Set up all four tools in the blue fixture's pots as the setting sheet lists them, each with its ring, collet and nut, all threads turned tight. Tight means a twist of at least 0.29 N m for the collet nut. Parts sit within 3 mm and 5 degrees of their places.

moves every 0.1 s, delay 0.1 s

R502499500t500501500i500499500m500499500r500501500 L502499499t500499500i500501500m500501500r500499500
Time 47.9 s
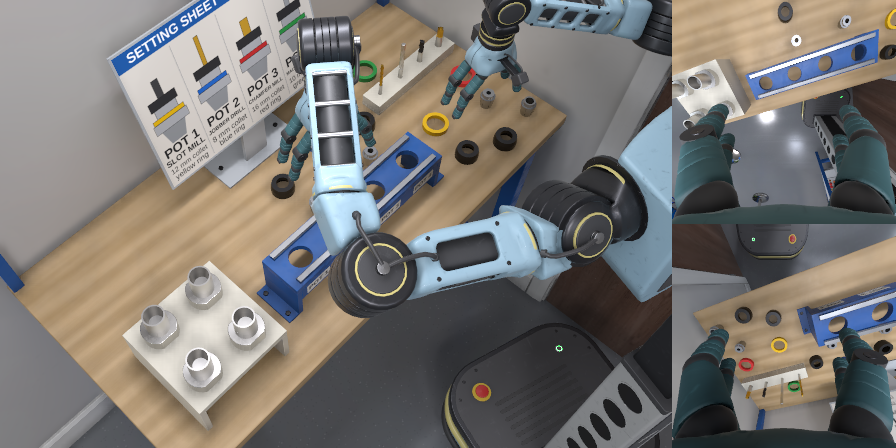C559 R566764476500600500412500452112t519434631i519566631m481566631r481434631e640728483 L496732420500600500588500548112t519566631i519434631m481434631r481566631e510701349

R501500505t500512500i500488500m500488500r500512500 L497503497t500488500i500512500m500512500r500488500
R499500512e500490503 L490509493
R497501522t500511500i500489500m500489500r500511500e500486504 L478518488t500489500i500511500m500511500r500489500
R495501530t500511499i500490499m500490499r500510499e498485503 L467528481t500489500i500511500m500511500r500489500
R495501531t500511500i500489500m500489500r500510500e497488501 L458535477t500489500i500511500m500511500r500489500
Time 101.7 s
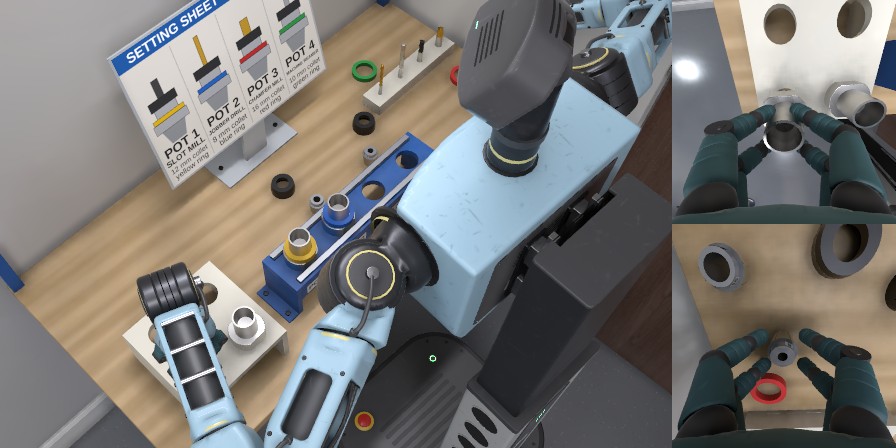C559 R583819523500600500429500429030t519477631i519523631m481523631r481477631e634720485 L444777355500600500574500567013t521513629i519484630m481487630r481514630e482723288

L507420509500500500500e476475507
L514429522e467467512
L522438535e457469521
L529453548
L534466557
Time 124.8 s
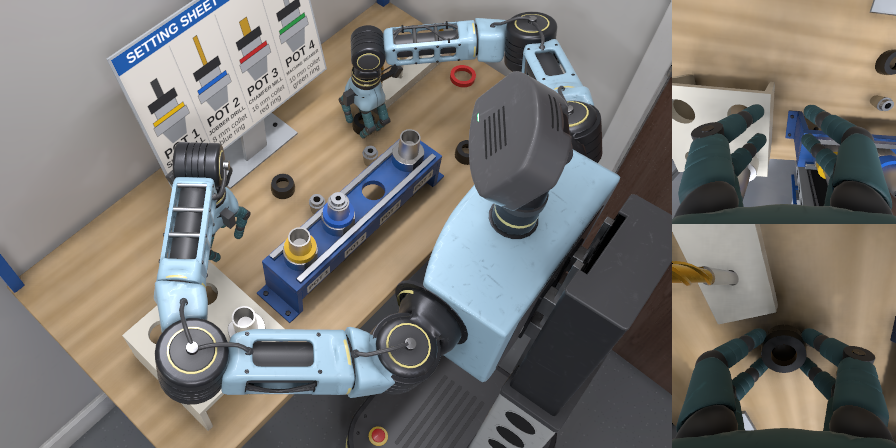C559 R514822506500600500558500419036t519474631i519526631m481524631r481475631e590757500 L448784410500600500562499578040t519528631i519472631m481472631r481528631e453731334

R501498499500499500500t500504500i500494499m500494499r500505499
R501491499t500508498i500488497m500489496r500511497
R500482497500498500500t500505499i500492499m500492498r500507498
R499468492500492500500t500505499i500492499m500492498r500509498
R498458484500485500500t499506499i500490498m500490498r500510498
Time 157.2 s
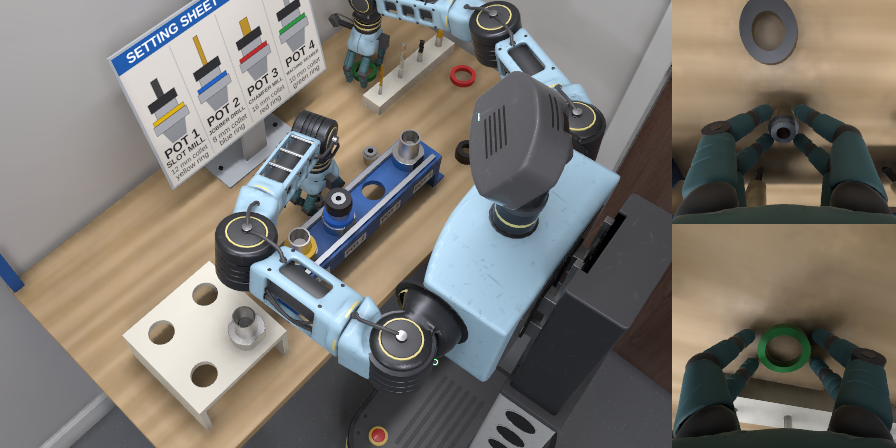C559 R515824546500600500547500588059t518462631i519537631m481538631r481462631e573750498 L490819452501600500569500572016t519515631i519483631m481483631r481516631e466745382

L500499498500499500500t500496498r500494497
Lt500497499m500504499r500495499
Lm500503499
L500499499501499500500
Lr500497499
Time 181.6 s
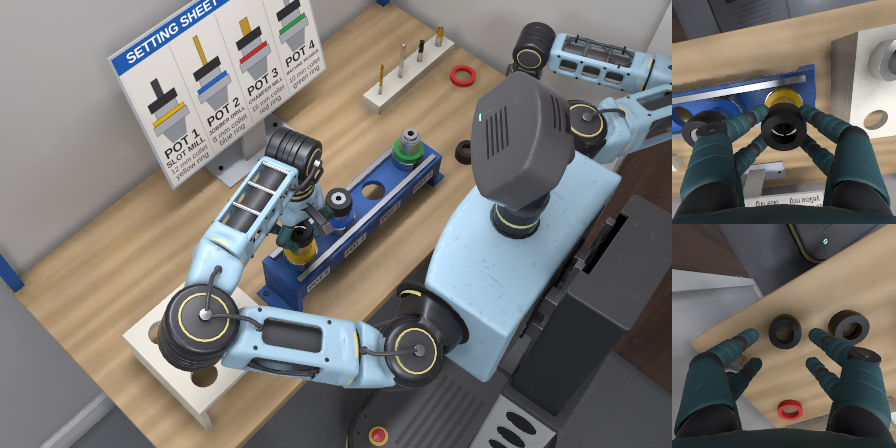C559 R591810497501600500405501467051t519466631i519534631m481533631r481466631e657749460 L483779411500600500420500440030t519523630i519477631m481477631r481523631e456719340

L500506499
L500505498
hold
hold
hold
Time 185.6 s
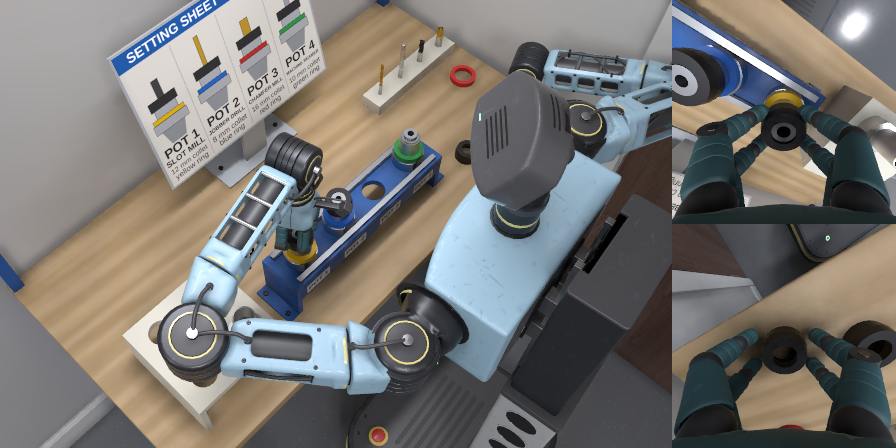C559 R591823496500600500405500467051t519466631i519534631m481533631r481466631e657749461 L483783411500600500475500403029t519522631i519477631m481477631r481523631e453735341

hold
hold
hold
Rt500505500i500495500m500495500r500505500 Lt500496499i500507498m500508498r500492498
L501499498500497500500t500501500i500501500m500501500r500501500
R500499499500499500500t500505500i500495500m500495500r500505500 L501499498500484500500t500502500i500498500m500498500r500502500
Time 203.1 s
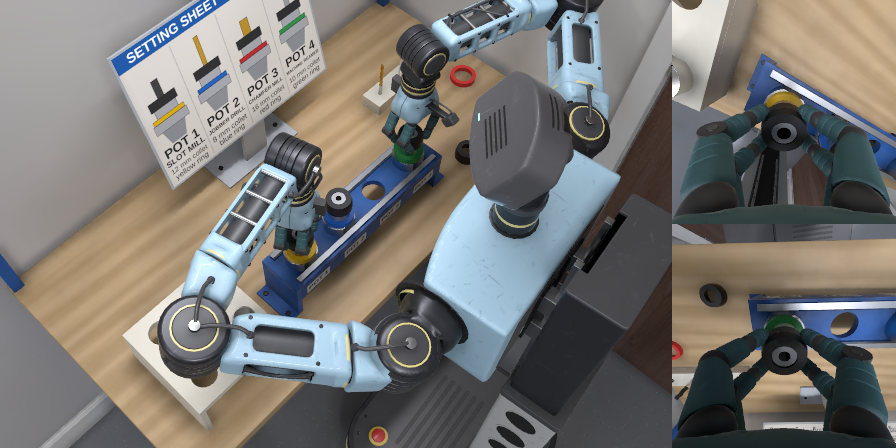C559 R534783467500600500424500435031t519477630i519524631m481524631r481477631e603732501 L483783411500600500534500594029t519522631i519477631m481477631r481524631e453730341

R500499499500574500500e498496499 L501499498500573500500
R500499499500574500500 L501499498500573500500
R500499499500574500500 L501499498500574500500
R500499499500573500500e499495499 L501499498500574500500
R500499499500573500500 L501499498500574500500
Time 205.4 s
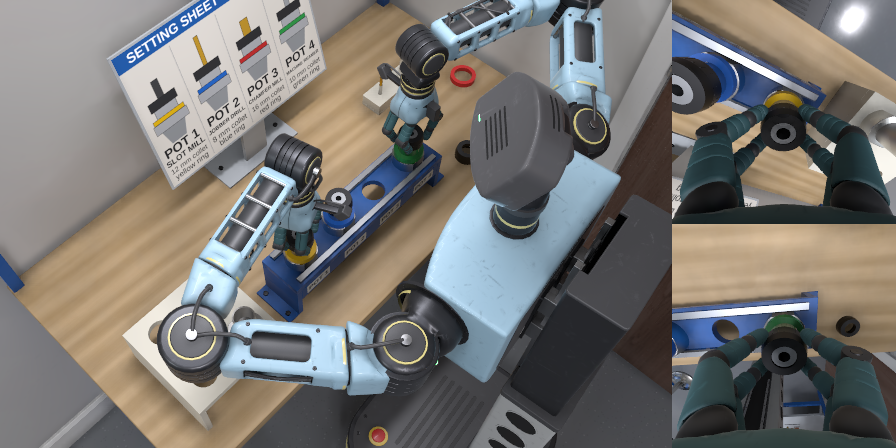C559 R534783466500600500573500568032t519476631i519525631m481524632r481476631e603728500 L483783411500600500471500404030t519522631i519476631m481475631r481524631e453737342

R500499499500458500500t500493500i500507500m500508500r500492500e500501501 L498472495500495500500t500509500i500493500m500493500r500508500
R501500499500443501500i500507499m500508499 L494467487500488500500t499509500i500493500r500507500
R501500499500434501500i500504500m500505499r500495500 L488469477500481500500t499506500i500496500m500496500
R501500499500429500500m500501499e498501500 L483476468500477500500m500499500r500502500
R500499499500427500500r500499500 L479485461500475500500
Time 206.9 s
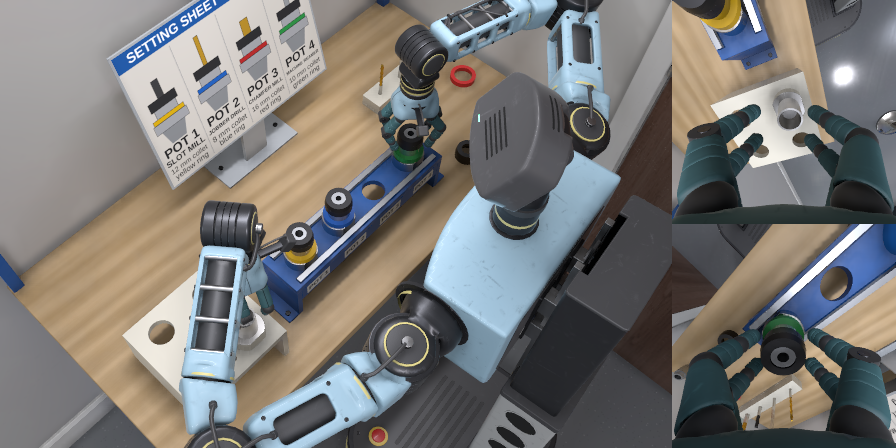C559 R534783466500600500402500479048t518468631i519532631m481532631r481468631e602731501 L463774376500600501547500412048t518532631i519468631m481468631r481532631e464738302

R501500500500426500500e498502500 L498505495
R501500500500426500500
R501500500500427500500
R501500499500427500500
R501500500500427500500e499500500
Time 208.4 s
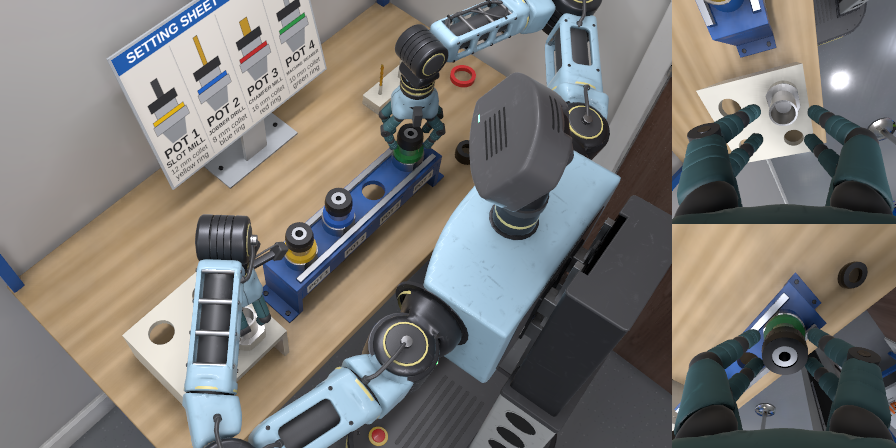C559 R534783466500600500599500512048t518468631i519532631m481532631r481468631e602735501 L461776373500600500554500416048t518532631i519468631m481468631r481532631e466739299

hold
hold
hold
hold
R501500500
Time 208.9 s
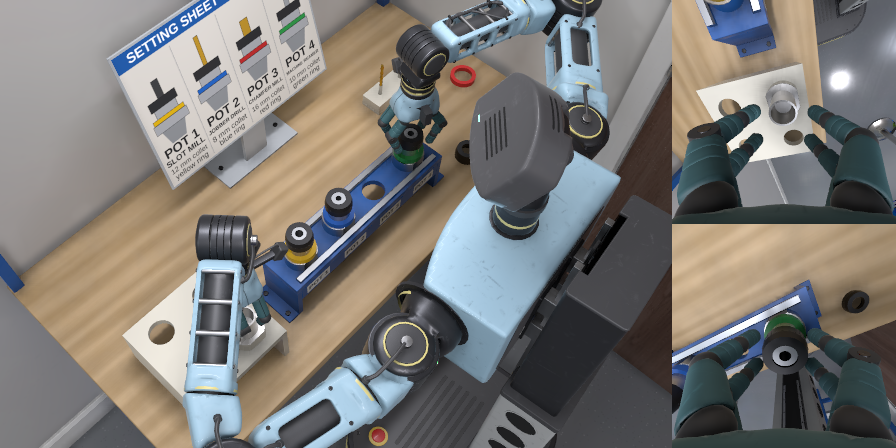C559 R534783466499600500593501537048t518468631i519532631m481532631r481468631e602735501 L461776373500600500554500416048t518532631i519468631m481468631r481532631e466739299

hold
L501500500
R501500501 L502500501
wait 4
Rt500505500i500495500m500495500r500505500 L501509500t500498500i500503500m500503500r500497500
R501500499500501500500 L501519500501500499500t500495500i500508499m500509499r500492499
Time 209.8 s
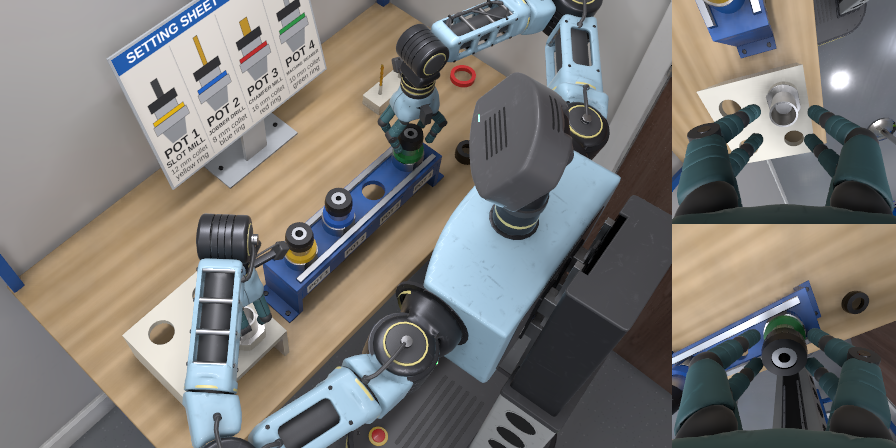C559 R534783467500600500593501537048t518468631i519532631m481532631r481468631e602735501 L461776374500600500554500416048t518532631i519468631m481468631r481532631e466739299

Ri500495500r500505500 L501527500t500498500i500503500m500503500r500497500
Rt500504500i500495500m500495500r500505500 L501529500t500494499i500509498m500509498r500491498
R501499500500501500500t500504500i500495500m500495500r500505500 L501525500t500499500i500499500m500499500r500501500
Rt500504500i500495500r500505500 L501519499
R501499500500501500500t500504500i500501500m500501500r500501500 L501512499
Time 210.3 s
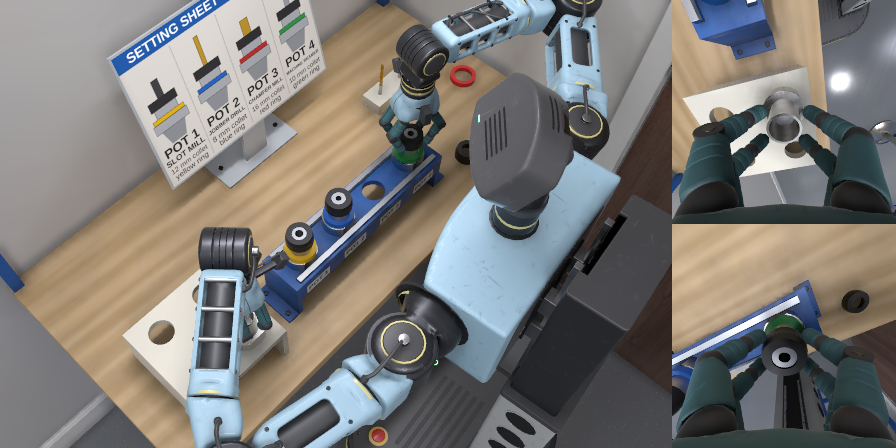C559 R534783466500600500593500536036t518475631i519526631m481526631r481474631e602735501 L461785374501600500554500416035t518527630i519475630m481475630r481525630e467740298

R501500500500504500500t500502500i500496499m500496499r500505499 Li500498501
R501500500500516500500t500505499i500489497m500489497r500512497
R501500500500531500500t500506498i500486496m500486496r500514496e501496500
R501499499500548500500i500488497r500512496
R501499499500561500500m500488497
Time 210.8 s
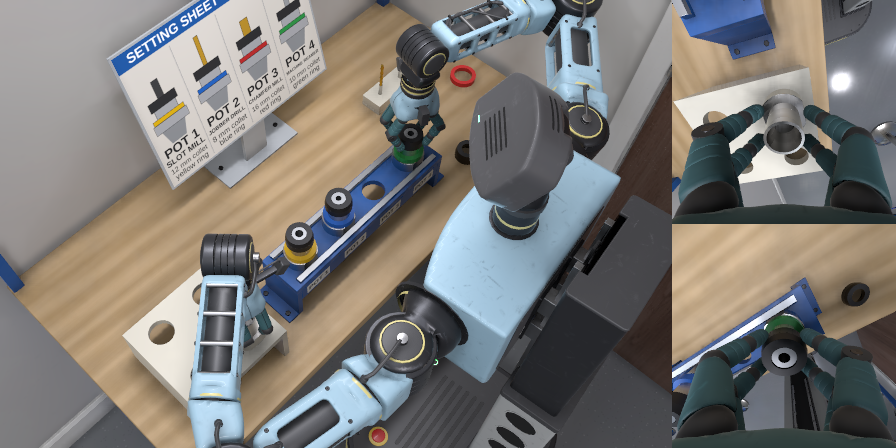C559 R534783467500600500598500522031t518477631i519524631m481525631r481476631e602735501 L461788374501600500554500416040t518528631i519472631m481472631r481528631e467741298

R501499499500569500500t500506498i500487497m500487497r500514496
R501499499500572500500t500508498i500486496m500485496r500515495e499495499
R501499499500574500500i500484495m500483495r500517494
R500499499500574500500m500484495
R500499499500574500500
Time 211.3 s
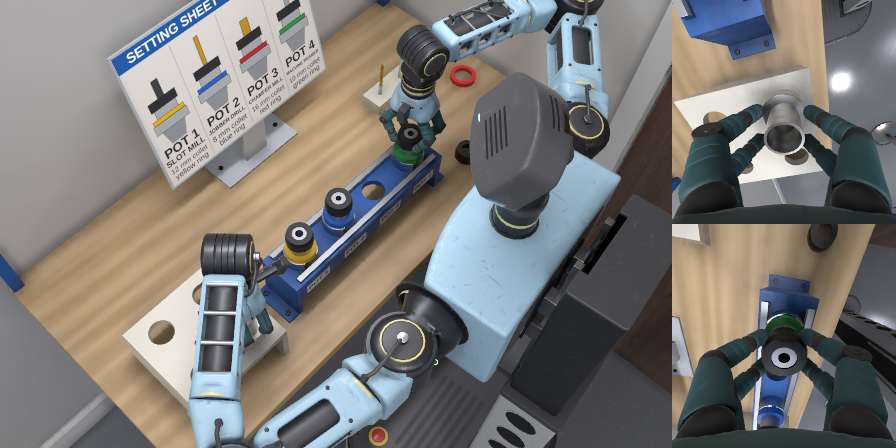C559 R534783467500600500577500436030t519477630i519524631m481524631r481476631e603734501 L462788374501600500554500416040t518528631i519472631m481472631r481528631e467741298

R500499500500574500500
R500499500500574500500e500497500
R500499500500574500500
R500499500500574500500
R500499500500574500500e499494499
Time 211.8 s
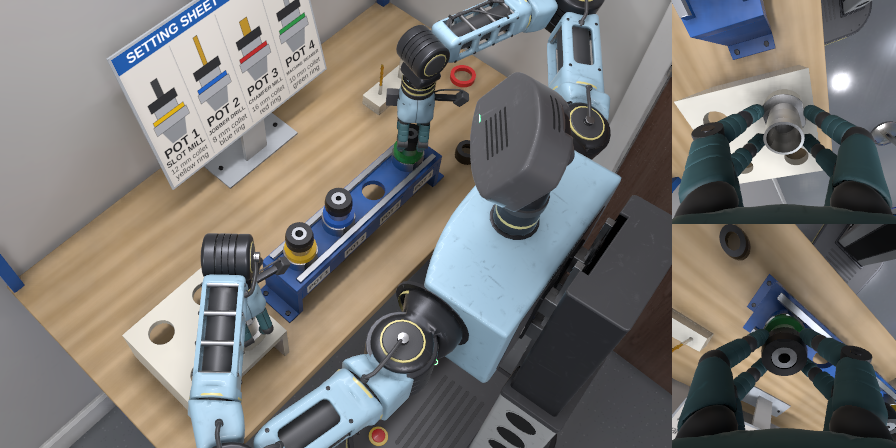C559 R534783466500600500485500401030t519477630i519524631m481524631r481476631e603733501 L462788374501600500554500416040t518528631i519472631m481472631r481528631e467741298

R500499500500574500500
R500499500500574500500
R500499500500574500500
R500499500500574500500
R500499501500574500500e499496499
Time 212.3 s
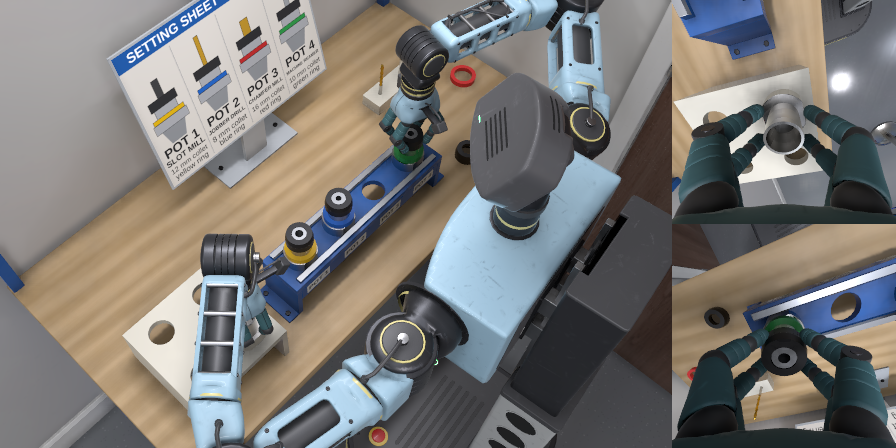C559 R534783466500600500408500461030t519477630i519524631m481524631r481476631e602732501 L462788374501600500554500416040t518528631i519472631m481472631r481528631e467741298

R500499501500574500500
R500499501500574500500
R501499501500574500500
R501499500500574500500e501496499
R501499500501574500500
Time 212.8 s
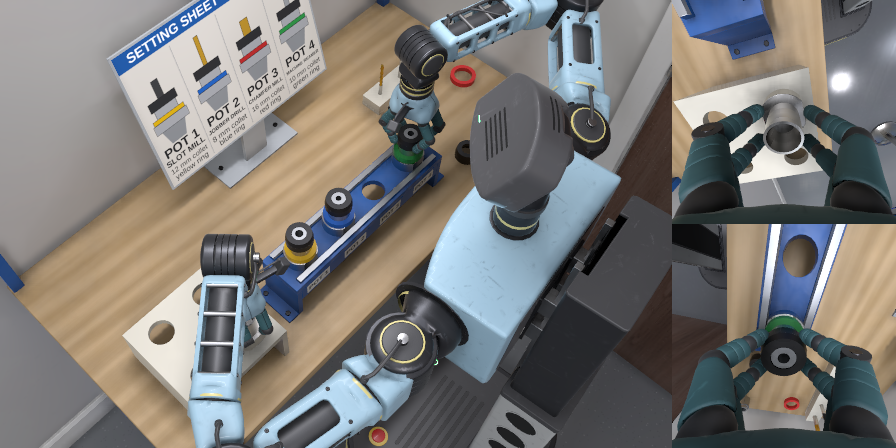C559 R534783466501600499419501559030t519477631i519523631m481523631r481475631e602731500 L461788374501600500554500416040t518528631i519472631m481472631r481528631e467741298

R501499500501574500500
R501499500501574500500
R501499500500574501500e502496499
R501499500500573501500
R501499500500567500500
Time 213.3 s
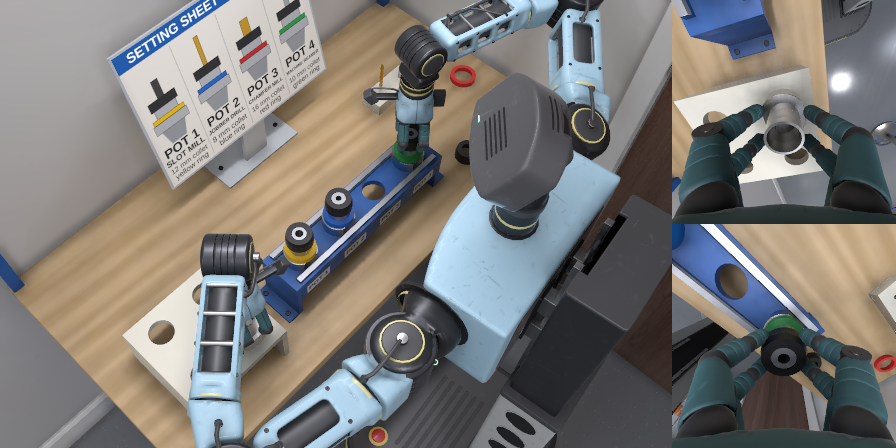C559 R534783466500600500509500600030t519477631i519523631m481523631r481476631e603730500 L461788374501600500554500416040t518528631i519472631m481472631r481528631e467741298

R501499500500558500500
R501499500500539500500
R501499500500522500500
hold
Rt500506498i501490497m501490497r501512497
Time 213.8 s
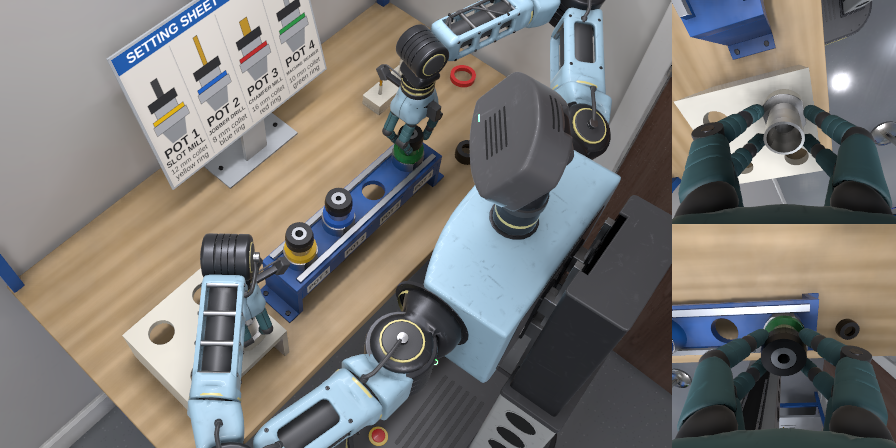C559 R534784467500600499572501569030t519477631i519523631m481523631r481476631e603729500 L461788374501600500554500416040t518528631i519472631m481472631r481528631e467741298

hold
Rt500507498i501489497m501488497r501514496
Rt500503499i500494498m500494498r500507498 Lt500488500i500512500m500512500r500489500
R501497499t500500501i500499500m500499500r500501500 L500499499500499500500
R501493499t500498500i500502500m500502500r500498500 Lt500488500i500513500m500512500r500489500
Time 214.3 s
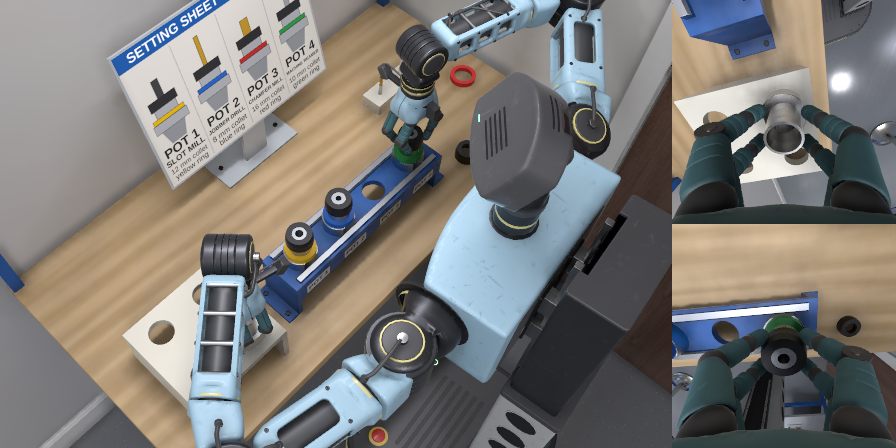C559 R534784467500600499574500567031t519477630i519524631m481524631r481475631e603729500 L461788374501600500554500416029t518522631i519476631m481477631r481524631e467741298

R501485499t500496500i500504500m500504500r500496500 Lt500498500i500506500m500505500r500496500
R503476503500499500500t500489500i500510500m500510500r500490500 L501500499500499501500t500494498i500508497m500508497r500493498
R505468508500497500500t500487500i500513500m500513500r500487500e508489496 Lt500483492i500525488m500525488r500476489
R511468520500496500500i500510500m500510500r500491500e517496496 L501500499t500472485i500539475m500539475r500462477
R518475533500495500500m500505500e527504495 Lt500471483i500542470m500541471r500460472
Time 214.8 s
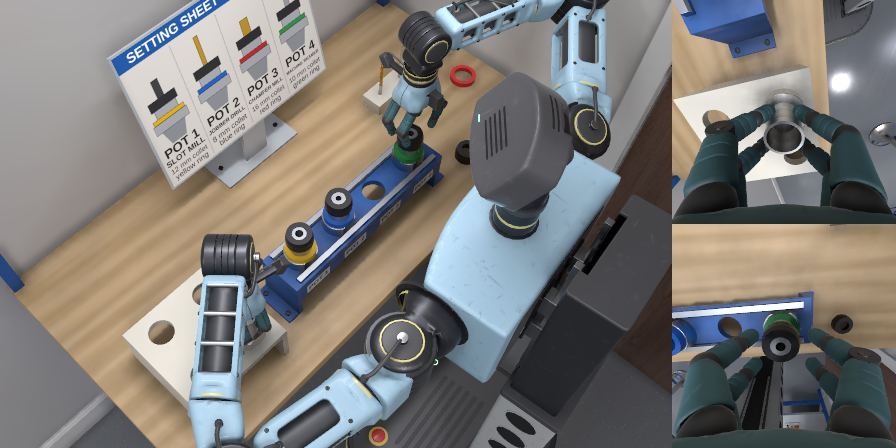C559 R535776468500600499573501568054t519465631i519535631m481535631r481464631e604727500 L461788374500600500555500417016t519516630i519484631m481484631r481516630e467741297

R524486545500495500500t500499500i500502500e534513494 Lt499477488i500535478m500534479r500467480
R529498553501494500500 Lt498480490i500534479m500533480r500468481
R531508558501494499500 L501499499500501500500t498477488i500538475m500536476r500465477
R532515559501493499500 Lt498478488i500537476m500536477r500466478
R532519559501493499500 Lt498482492i500531482m500530483r500472484
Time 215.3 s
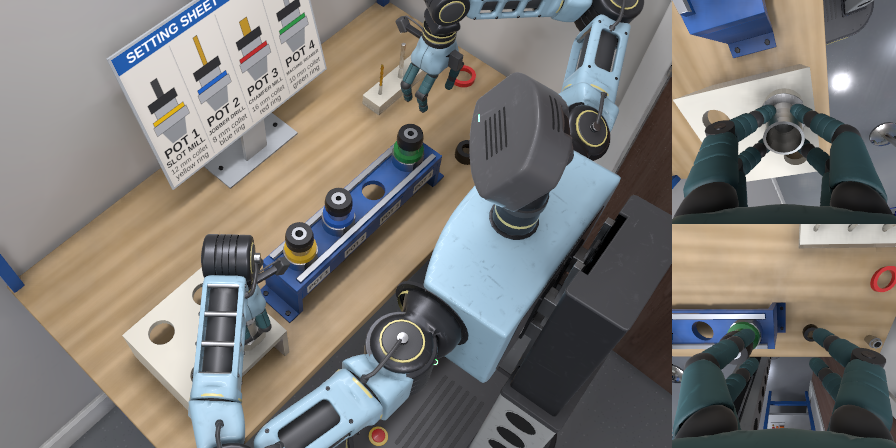C559 R544772487499600499568501574060t519462631i519538631m481538631r481462631e618732497 L461789374500600500555500417013t520514629i519484631m481485630r481515630e468741297

R532522558501493499500 L501499499500501500500
R531524558501493499500 L501495499t498480490i500535479m500533480r500468481
R531526557501493499500 L501487499t498477488i500538475m501537476r501464477
R531527557502493500500 L501474499t498474486i501541471m501540472r501461473
R531529556502494500500 L501457500500500500500
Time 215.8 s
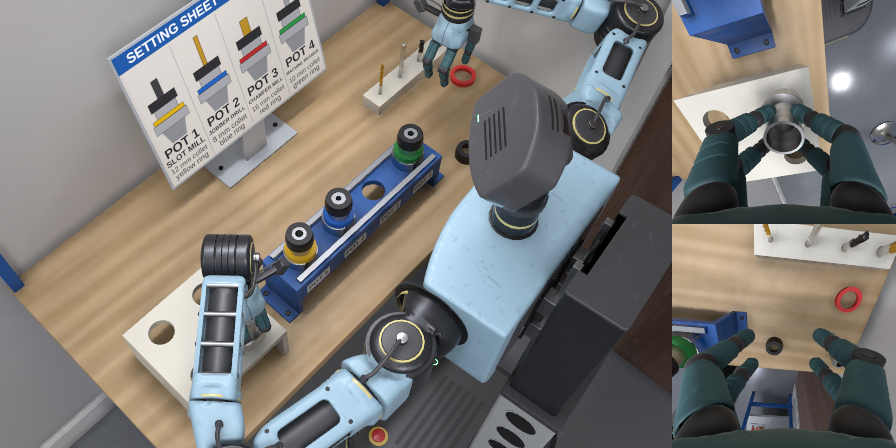C559 R556781511500600498560502580060t519462631i519538631m481538631r481462631e628739493 L461788373500600500554500416013t520514629i519484631m481485630r481515630e468741297

R531532555502494500500 L501442500m501539472r501461473e494485510
R530535554501494500500 L501425500i501540471m501539472r501461473
R528539552501493500500 L501418500
R527543548502493500500 L502416501
R523545540502493500500 L507422506e488471525
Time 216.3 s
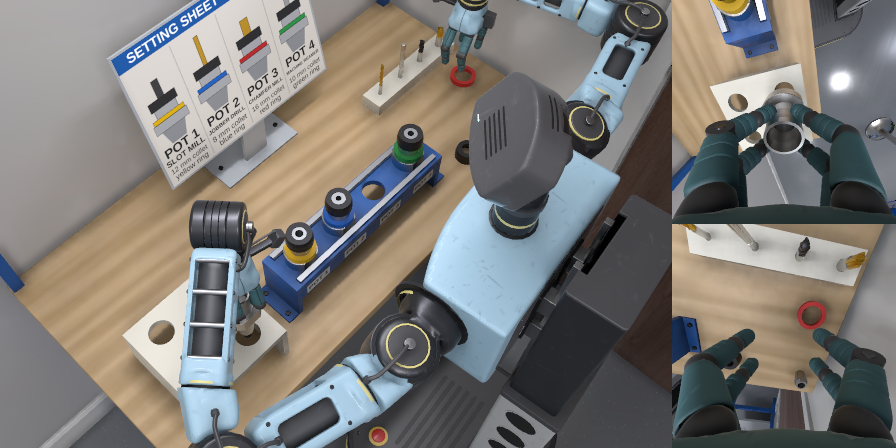C559 R567794532500600498553502585060t519462631i519538631m481538631r481462631e631742491 L461763373500600501554500416013t520514629i519485631m481485630r481515630e465736301

R518544530502494500500 L513429514e492460527
R512538520 L523442526e493456534
R508528511502497500500 L532457539e494456540
R505518505 L540472550e493463548
L544483556e495466554
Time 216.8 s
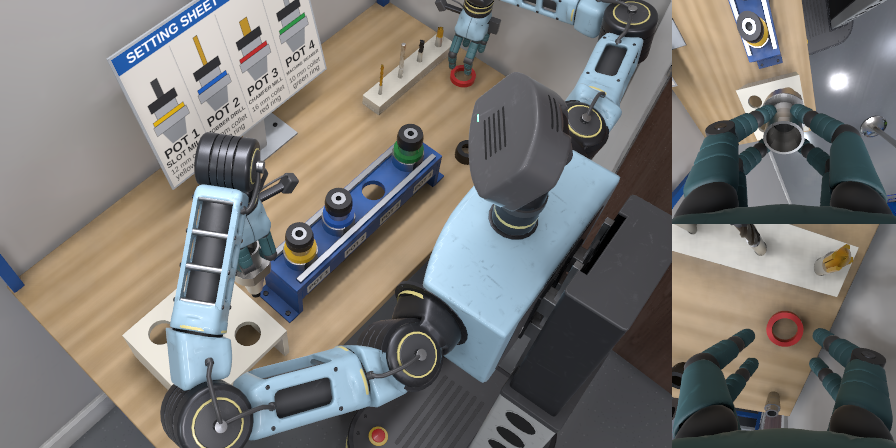C559 R572809543500600499547501588060t519462631i519538631m481538631r481462631e629743492 L468740383500600500554500416013t520514629i519485631m481485630r481515630e461722313

R502504500 L546490559e497471558
L547494559t498475486i501540471m501539472r501461473e502473560
R501500499500500500500 L548495559i501540471m501539472r501461473e507475562
L548494559i501540471m501539472r501461473e512477563
L548494559i501540471m501539472r501461473e517479563
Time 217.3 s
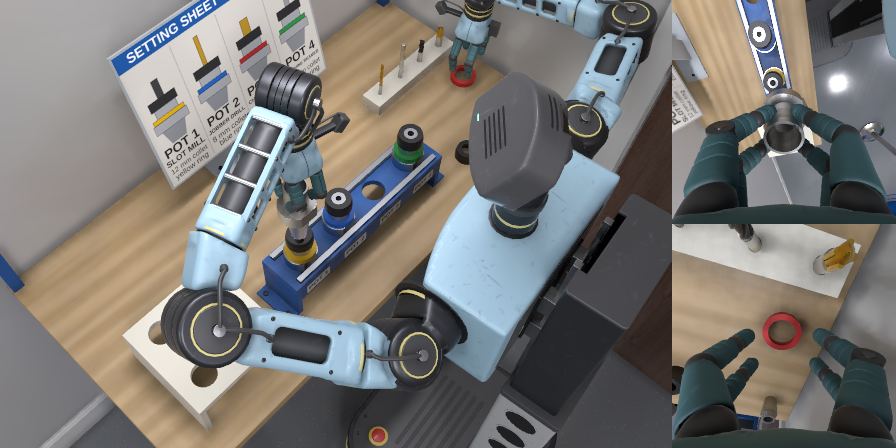C559 R572811543500600500547500588060t519462631i519538631m481538631r481462631e629743492 L486738406500600499554499416013t520514629i519485631m481485630r481515630e461709336

L547494559i501540471m502539472r502461473e522481563
L547494559i502540470m502539472r502461472e527484562
L547493558i502540471m502539472r502461473e533487561
L546497557i502540471m502539472r502461473e536492558
L544504555i502540471m502539472r502461473e537498555
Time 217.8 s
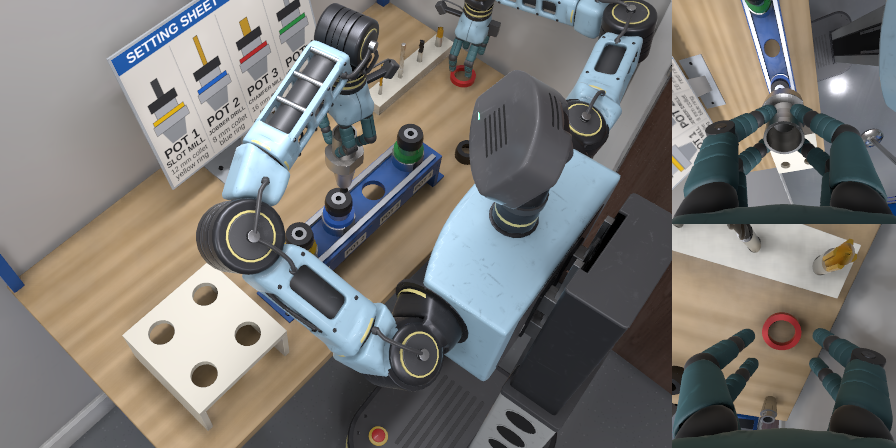C559 R572811543500600500547500588060t519462631i519538631m481538631r481462631e629743492 L504737431500600499554499416013t520514629i519485631m481485630r481515630e470701362

L537517547i502540471m502539472r502461473e530505546
L529533536i502540471m502539472r502461473e518512535
L518544522i502540471m502539472r502461473e506516523
L509546511t497475487i502540471m502539472r502461473e498516513
L504539503i502540471m502539472r502461473e495514507
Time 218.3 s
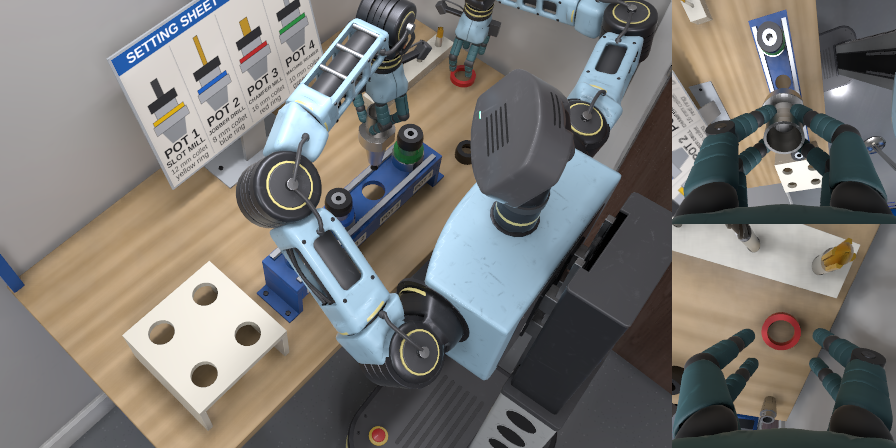C559 R572811543500600500547500588060t519462631i519538631m481538631r481462631e629743492 L517749448500600499554499416013t520514629i519485631m481485630r481515630e480703380

L501526499t498474485e495510503
L501514498e497506502
Le498503501
hold
hold
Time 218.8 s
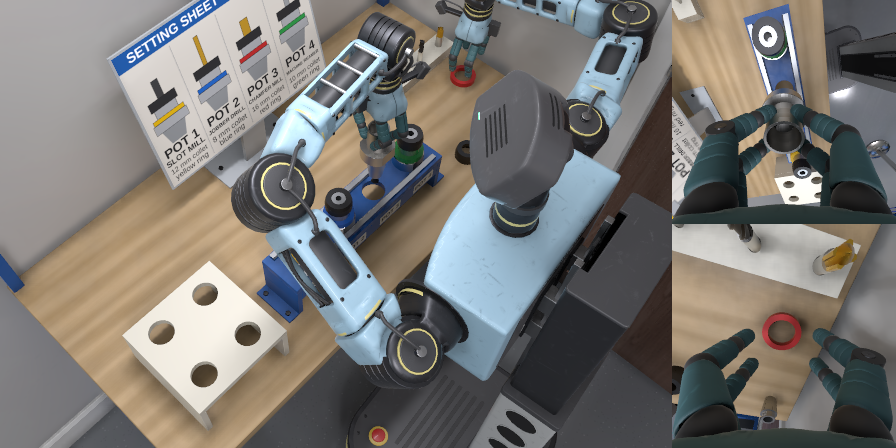C559 R572811543500600500547500588060t519462631i519538631m481538631r481462631e629743492 L517759448500600500554500416013t520514629i519485630m481485630r481515630e478707382

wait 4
R500498497
R500497497
R500497497
hold
hold
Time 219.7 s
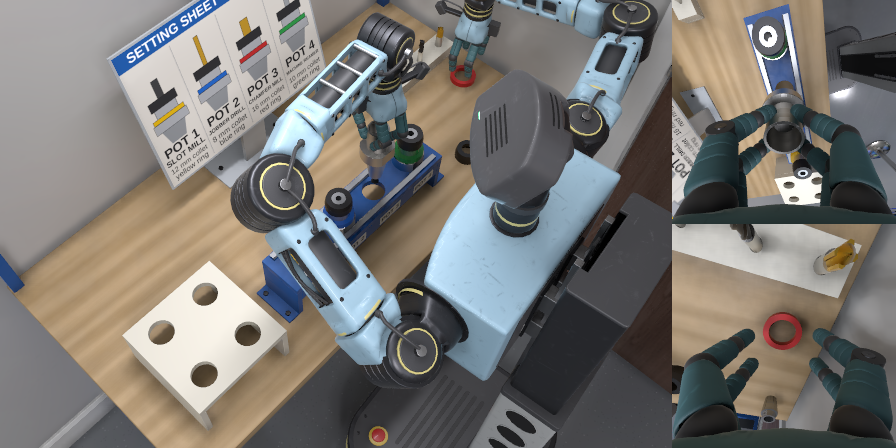C559 R572811543500600500547500588060t519462631i519538631m481538631r481462631e629743492 L517759448500600500554500416013t520514629i519485630m481485630r481515630e478708382

R500509497 L500505498
R499519496 L500516497
R499527496 L500530497
R499529497 L500539497e495514505
R500525498 L500543497e496515506
